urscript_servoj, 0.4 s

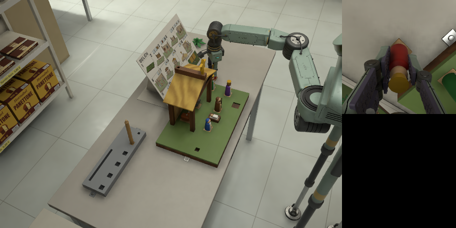R joints 71 100 -90 82 -80 92 -31, 732 -290 54, -1 0 -100, -67 74 0, 25. Torso joints 603. Base. Camera 289 904 1142, 35 -57 -74, -89 -45 -7
servoj([1.2433, 1.7459, -1.5697, 1.4327, -1.3975, 1.6015, -0.5404])
rq_move(202)
set_torso([0.603])
set_base([0.000, 0.000, 0.0000])

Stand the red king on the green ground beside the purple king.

servoj([1.3057, 1.8253, -1.4693, 1.5296, -1.3219, 1.6819, -0.6761])
rq_move(255)
